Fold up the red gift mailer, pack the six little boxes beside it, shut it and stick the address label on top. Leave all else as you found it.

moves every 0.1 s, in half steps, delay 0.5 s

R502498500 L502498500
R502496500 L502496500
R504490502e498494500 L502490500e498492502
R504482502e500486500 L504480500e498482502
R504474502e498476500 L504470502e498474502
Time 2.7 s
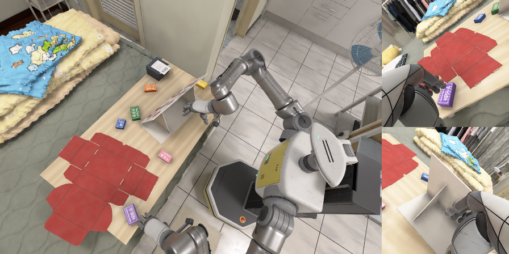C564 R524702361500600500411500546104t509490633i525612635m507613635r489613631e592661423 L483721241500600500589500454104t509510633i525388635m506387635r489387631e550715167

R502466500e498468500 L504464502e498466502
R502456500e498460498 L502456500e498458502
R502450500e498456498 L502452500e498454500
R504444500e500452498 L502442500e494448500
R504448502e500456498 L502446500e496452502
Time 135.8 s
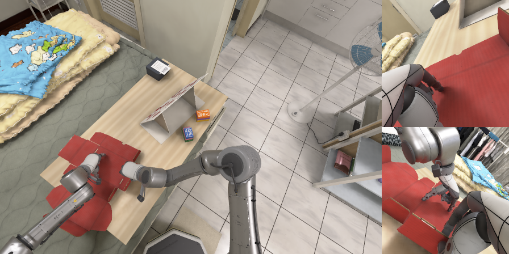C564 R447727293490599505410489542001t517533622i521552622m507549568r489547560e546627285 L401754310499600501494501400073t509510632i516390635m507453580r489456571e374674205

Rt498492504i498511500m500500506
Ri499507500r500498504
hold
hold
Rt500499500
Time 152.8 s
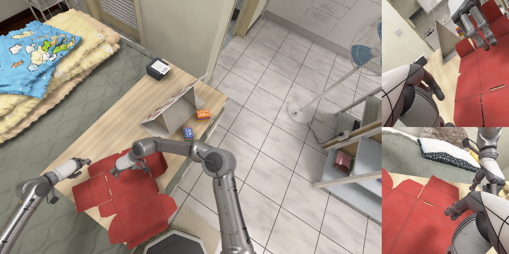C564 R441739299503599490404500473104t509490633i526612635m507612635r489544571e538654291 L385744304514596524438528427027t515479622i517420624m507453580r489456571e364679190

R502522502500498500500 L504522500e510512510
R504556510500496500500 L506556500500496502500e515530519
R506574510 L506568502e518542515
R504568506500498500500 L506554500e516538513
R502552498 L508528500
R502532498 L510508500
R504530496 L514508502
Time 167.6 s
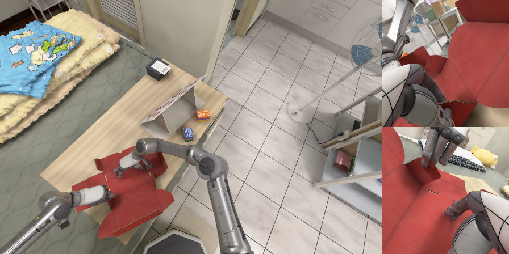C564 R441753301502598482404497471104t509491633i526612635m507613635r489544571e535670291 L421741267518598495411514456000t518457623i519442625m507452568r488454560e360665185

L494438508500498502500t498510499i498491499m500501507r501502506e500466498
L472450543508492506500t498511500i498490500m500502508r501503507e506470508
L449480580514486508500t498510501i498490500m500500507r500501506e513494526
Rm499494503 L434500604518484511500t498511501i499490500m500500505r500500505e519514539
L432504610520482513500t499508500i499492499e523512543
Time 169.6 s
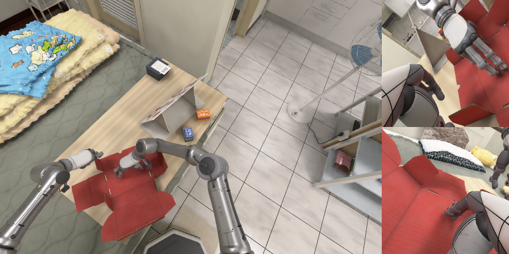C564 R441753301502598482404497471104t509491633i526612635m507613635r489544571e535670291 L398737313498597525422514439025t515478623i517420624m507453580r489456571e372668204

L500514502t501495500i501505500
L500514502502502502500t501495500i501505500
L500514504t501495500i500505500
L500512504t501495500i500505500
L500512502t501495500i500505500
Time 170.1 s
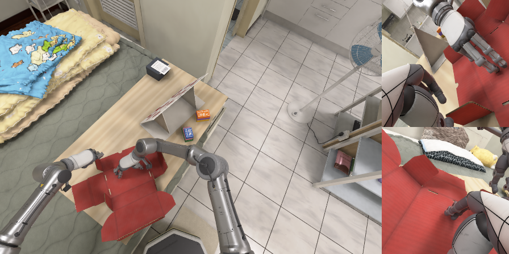C564 R441753301502598482404497471104t509491633i526612635m507613635r489544571e535670291 L398740314498597525422514440012t516470622i518429624m507453580r489456571e373671205

L500514500t501495500i501505500
L500514500t501495500i501506500
L500514500t501495500i501506500
L502508500t500496499i500504498
L504502500t501487494i502513492m500500497r500500498
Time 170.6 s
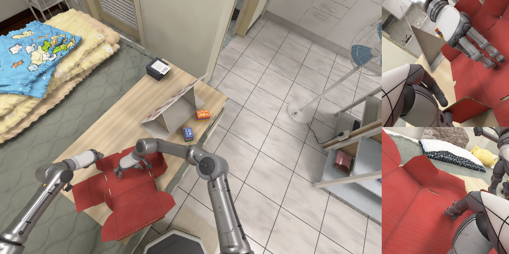C564 R441753301502598482404497471104t509491633i526612635m507613635r489544571e535670291 L398744315498597526421514440001t518462622i519436624m507453580r489456571e374674205

L504500498498502500500t503478488i505521485r500500497
L504498496t503475486i505523483m500500496r500500497
L504494494498502498500t503474486i505523483m500500497r500500497
L506490490498502498500t503474486m500500497r500500497
L509486482496504496500t503474486m500500497r500500497e496488496
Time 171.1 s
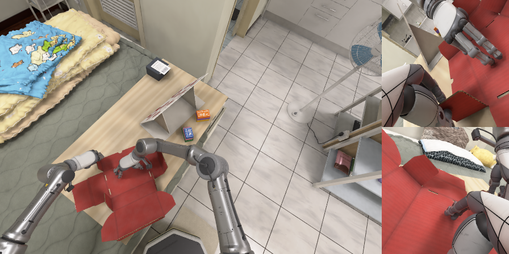C564 R441753301502598482404497471104t509491633i526612635m507613635r489544571e535670291 L398746315497597526421514440000t518457623i519442624m507453580r489456571e374675206

Rm499492503 L513482474494506496500t503474486i505523484m500500497r500499497
L517484467492508494500t503474486m500500497r500499497
L521486463492508494500t503474486m500500497r500499497
L519492459490508494500t503474486m500500497r500499497
L521498459490508494500t503474486m500499497
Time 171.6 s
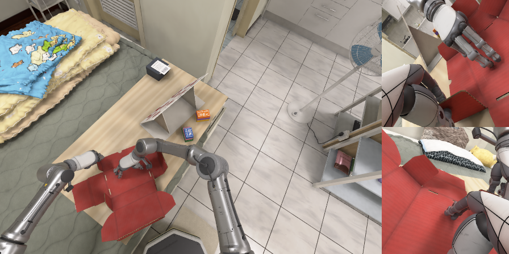C564 R441753301502598482404497472104t509491633i526612635m507613635r489544571e535670291 L399745313499597525420514442000t519456622i520443623m507453575r489456566e374673205

Rm498492503 L521506459490510494500t503474486r500499499
L521512459490510494500t503474486r500499499
L521520461490510494500t503474486m500499499e496510494
L519526463490510494500t503474486e498512496
L517530469490508494500t503474486
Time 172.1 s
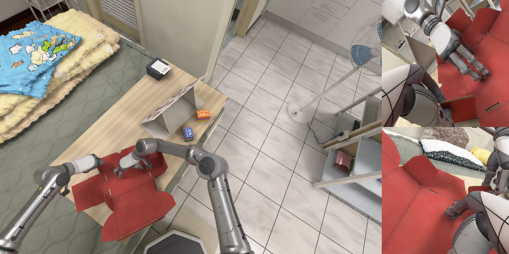C564 R441753301502598482404497471104t509491633i526612635m507613635r489544571e535670291 L403740304504598519416514447000t519456622i520443623m507453569r489455561e370671201

L515532475490508496500t503474487
L513532478492506496500t503474487
L511530484494506496500t503474487
L506526490t503474487
L504518498t502474487
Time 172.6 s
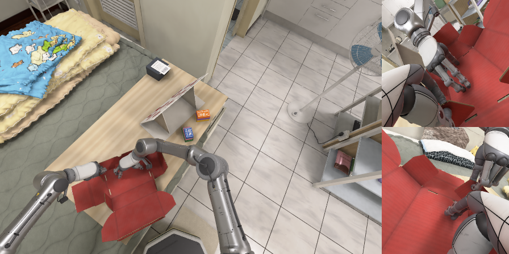C564 R441753301502598482404496471104t509491633i526612635m507613635r489544571e535671291 L407742295509599512413514452000t519456621i520443623m507451568r489454560e368671197

L498502510500498500500t502475488
L491488524504494502500t502475488
L483480539508492504500t502474487
L480482547510490504500t503474487
L480488547510490504500t503474486e513492518
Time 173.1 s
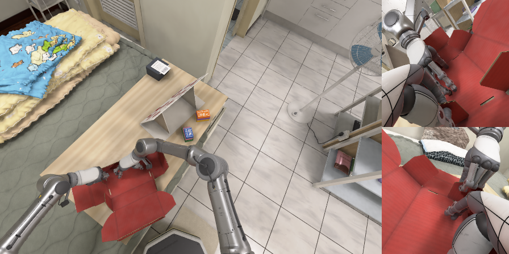C564 R441753301502598482404496471104t509491633i526612635m507613635r489544571e535671291 L409746291511599508412514455000t519456621i519443623m507451568r489454560e368673197

L483494541510490504500t503474486
L491498526t503474486
Lt503474486
Lt503474486
Lt503474486i505522485
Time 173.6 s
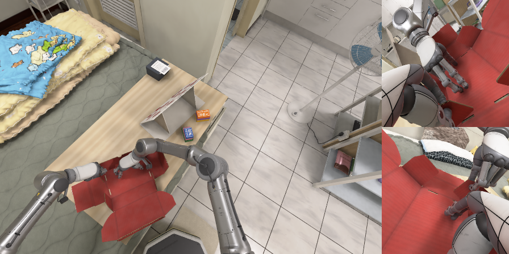C564 R441753301502598482404496471104t509491633i526612635m507613635r489544571e535670291 L405742299508599514415514450000t518457622i520443623m507451568r489454560e369671200

Lt502480490i504517489
L500498502t500493497i501506497
L500496502t500501500i500500501
Rm498492503 L500496502i500499500
L500490500t500501500
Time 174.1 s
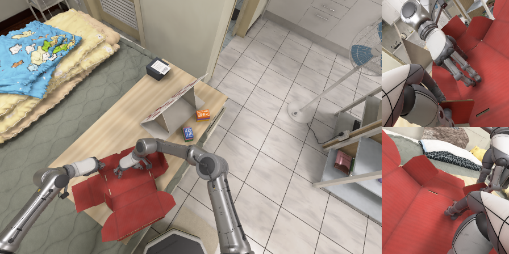C564 R441753301502598482404496471104t509491633i526612635m507613635r489544571e535670291 L404741303506598517416514447000t518457622i520443623m507451568r489454560e370671201

L500460492504502502500i500499499
L499434478512504502500t500502499i500497499
L498448436532514507500t499506499i499492499m500501504r500501503e445474414
L498482392552524512500t498510500i498490500m500502507r500501506e427496363
L497504364566530514500t498511500i498489501m500502508r500501506e428520329
L495510362568530514500t498511500i498489501m499501507r500501506e446544326
L496514372564530514500t498511500i498489500m499500505r500501505e466566335
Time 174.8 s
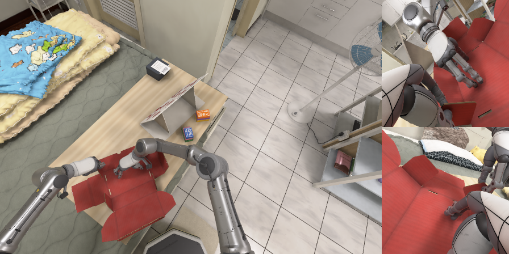C564 R441753301502598482404496471104t509491633i526612635m507613635r489544571e535670291 L404736302505598519415514449000t518459623i519441623m507451568r489454560e367666197

L498514384558528512500i499492500m500499504r500501504e483576347
L497510416544520510500
Rm498492503 L499508460i500499500m500500501r500501501
hold
hold
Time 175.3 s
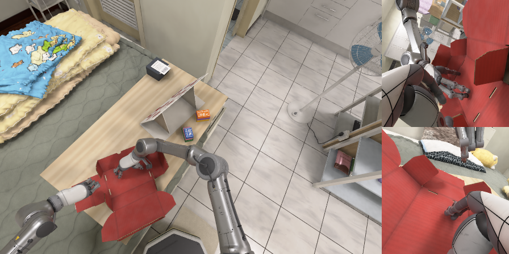C564 R441753301502598482404496471104t509491633i526612635m507613635r489544571e535671291 L403731275503578562405522477017t516473622i517426624m507454577r489455568e352670157

hold
hold
Li500499500
Lt501491502i500486504m500500509r500500502
Lt504471505i504462504m498487537r500499522
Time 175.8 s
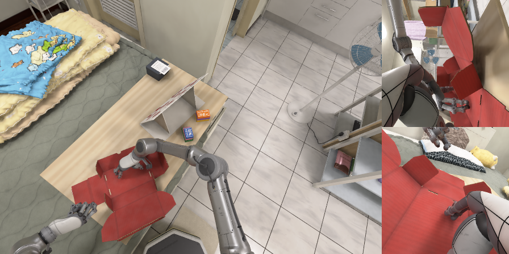C564 R441753301502598482404496471104t509491633i526612635m507613635r489544571e535671291 L403731262507561579402520493026t515479622i517420623m507453580r489457571e352678143

Lt508452502i511441491m497438555r495468554
Lt510445492i518441475m499384519r489412548
L500500502t507460489i516463475m502397490r487392510
Rm498492502 Lt504480491i510484483m503442471r492421480
Lt502491495m501483483r497468478
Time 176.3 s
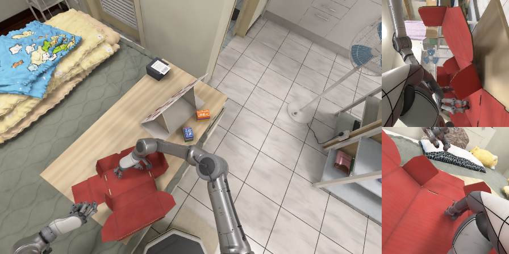C564 R441753301502598482404496471104t509491632i526612635m507613635r489544571e535671291 L403731262507561579402521493025t516469625i517403628m506453594r489458577e352678142

Lr499488487
Lt500502501m500497496
Lt499507503
hold
Rm498493503 Lt498509503
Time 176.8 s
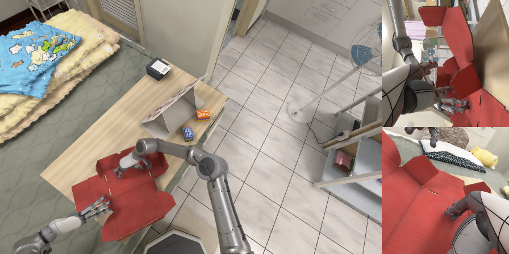C564 R441753301502598482404496471104t509490632i526612635m507613635r489544571e535671291 L402731262507561579402521493060t526414618i537343601m506333609r476346608e352679142

Lt498510504
Lt498511504
Lt498512504
Lt498512504
hold
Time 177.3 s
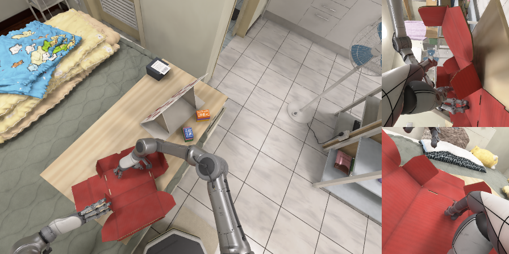C564 R441753301502598482404496471104t509490632i526612635m507613635r489544571e535671291 L402731262507561579402521493069t524421620i537343600m506330605r475340601e352679143

Lt499504500
hold
hold
Lt500499499
Lt500499499
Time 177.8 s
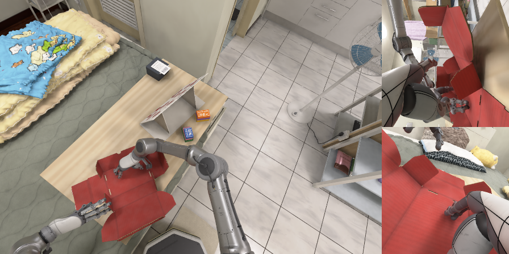C564 R441753301502598482404497471104t509491632i526612635m507613635r489544571e535671291 L402731262507561579402521493085t521438626i537343600m506330605r475340601e352679143

L502500502
hold
Lt500501500
Rm498493504
hold
L502502500
Rm498493503 L500526500
L498558498498500498500
L498570500e508550506
Rm498493502 L498560500e508540508
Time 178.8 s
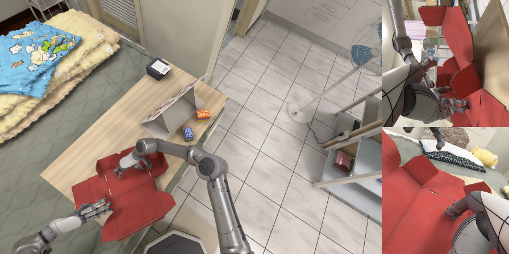C564 R441753301502598482404496471104t509491633i526612635m507613635r489544571e535671291 L403731262507561579402521493085t521438624i537343600m506330605r475340601e352678143

L494536502502494508500
L492514504505486516500
L492498508503484516500
L492494508502484510500
L488496510496486502500
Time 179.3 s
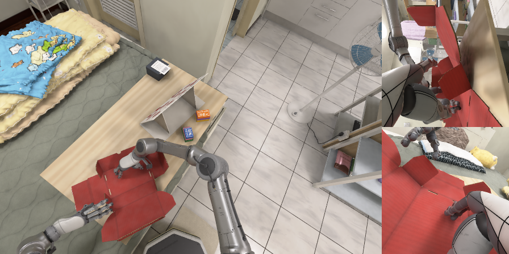C564 R441753301501598482404496471104t509491633i526612635m507613636r489544571e535671291 L402742262508561579403522493085t521438624i537343600m506330605r475340601e353687143

L486498514490490494500i500500501
L487506518486492488500
Rm498493502 L489510518484492487500
L491510520484492487500
L491512520482494487500
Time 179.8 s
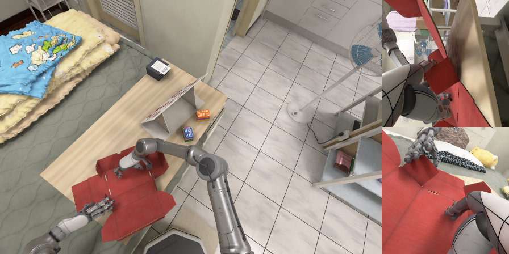C564 R441753301502598482404496471104t509491632i526612635m507613635r489544571e535671291 L400745263494560580402513483086t521438624i537342599m506330605r475340601e351670151

L491516520482496485500
L491518520482496485500
L491520520482496487500
L493520520482496487500
L493522518482498489500
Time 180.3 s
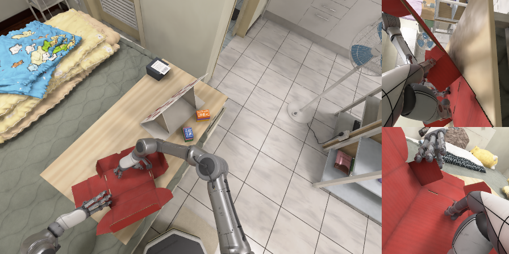C564 R441753301502598482404496471104t509491632i526612635m507613635r489544571e535671291 L397746267496569572406521474087t521438624i536339596m506330605r475340601e352674153

L493522518480498489500
L495522518480498489500
L495524516480498491500e507500536
Rm498493503 L498524514480498493500e507498536
L498524514480498493500e509506536
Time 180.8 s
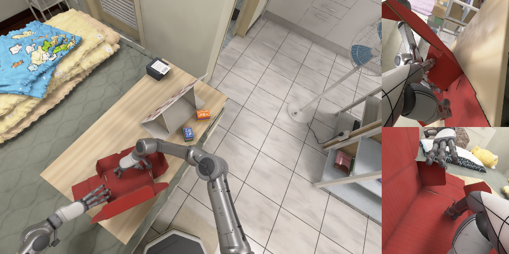C564 R441753301502598482404497471104t509491632i526612635m507613635r489544571e535671291 L396749270506579561410531469088t521438624i536338595m506330605r475340601e353682157

L504532512494498488500e511538516
L508540510511496482500
L508536504514494488500
L504524502508496498500
Lt498510504
